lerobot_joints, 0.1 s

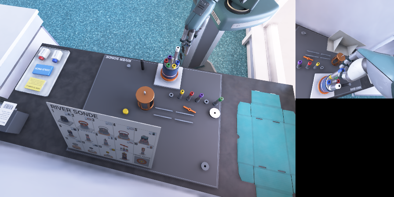R joints 61 -8 131 20 1, 277 -363 315, 1 0 -100, 47 -88 0, 9, tips 15 35 124, 23 58 126, 7 60 125. Torso joints 612. Base. Camera 621 -610 732, -35 7 -93, 25 97 -2
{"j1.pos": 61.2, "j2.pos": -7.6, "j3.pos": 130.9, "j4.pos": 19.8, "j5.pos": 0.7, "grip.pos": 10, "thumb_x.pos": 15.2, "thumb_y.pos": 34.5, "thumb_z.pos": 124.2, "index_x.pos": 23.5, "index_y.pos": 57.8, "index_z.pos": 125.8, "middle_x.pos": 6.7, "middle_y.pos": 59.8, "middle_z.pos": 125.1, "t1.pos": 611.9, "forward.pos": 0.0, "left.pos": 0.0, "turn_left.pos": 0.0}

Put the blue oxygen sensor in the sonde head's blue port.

{"j1.pos": 64.2, "j2.pos": -7.0, "j3.pos": 131.2, "j4.pos": 18.6, "j5.pos": -0.2, "grip.pos": 0, "thumb_x.pos": 17.1, "thumb_y.pos": 50.9, "thumb_z.pos": 118.8, "index_x.pos": 22.1, "index_y.pos": 49.1, "index_z.pos": 122.6, "middle_x.pos": 6.2, "middle_y.pos": 51.7, "middle_z.pos": 121.7, "t1.pos": 611.9, "forward.pos": 0.0, "left.pos": 0.0, "turn_left.pos": 0.0}
